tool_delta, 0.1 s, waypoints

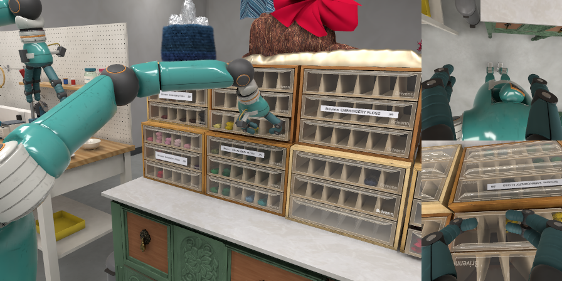R 161 213 974, 37 76 53, -82 0 57, 44, tips 0 -31 129, 12 29 130, -12 30 131. L -441 109 896, 7 99 11, 83 0 -56, 126, tips 0 75 145, 12 -74 147, -12 -74 147. Camera 1391, 0 24 97, 100 -1 0

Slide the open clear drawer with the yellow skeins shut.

R499502504500500500501t500501500i500500500m500501500 L500500500500500500500
